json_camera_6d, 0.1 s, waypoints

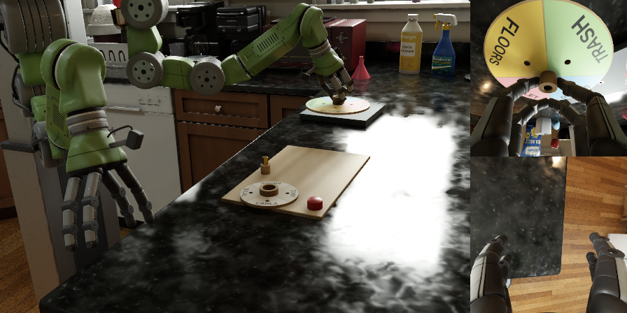R -188 110 782, 23 97 2, -38 11 -92, 126, tips 18 -74 147, 18 74 147, -18 74 147, -18 -74 147. L 311 -179 1486, 48 74 47, -37 -31 87, 20, tips 18 17 146, 18 -19 146, -18 -5 141, -18 5 141. Base. Camera 483, -5 -94 -35
{"right": {"position": [-0.188, 0.110, 0.782], "rotation": [0.895, -0.206, -0.396, -0.382, 0.106, -0.918], "gripper": 0.126, "thumb": [0.018, -0.074, 0.147], "index": [0.018, 0.074, 0.147], "middle": [-0.018, 0.074, 0.147], "ring": [-0.018, -0.074, 0.147]}, "left": {"position": [0.311, -0.179, 1.486], "rotation": [-0.797, 0.591, -0.124, -0.369, -0.314, 0.875], "gripper": 0.020, "thumb": [0.018, 0.017, 0.146], "index": [0.018, -0.019, 0.146], "middle": [-0.018, -0.005, 0.141], "ring": [-0.018, 0.005, 0.141]}, "base": [0.000, 0.000, 0.000]}

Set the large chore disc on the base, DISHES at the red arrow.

{"right": {"position": [-0.188, 0.110, 0.782], "rotation": [0.897, -0.199, -0.395, -0.381, 0.108, -0.918], "gripper": 0.126, "thumb": [0.018, -0.074, 0.147], "index": [0.018, 0.074, 0.147], "middle": [-0.018, 0.074, 0.147], "ring": [-0.018, -0.074, 0.147]}, "left": {"position": [0.324, -0.195, 1.527], "rotation": [-0.693, 0.653, -0.306, -0.582, -0.256, 0.772], "gripper": 0.006, "thumb": [0.018, -0.013, 0.131], "index": [0.018, 0.023, 0.122], "middle": [-0.018, 0.020, 0.126], "ring": [-0.018, -0.020, 0.126]}, "base": [0.001, 0.000, 0.000]}
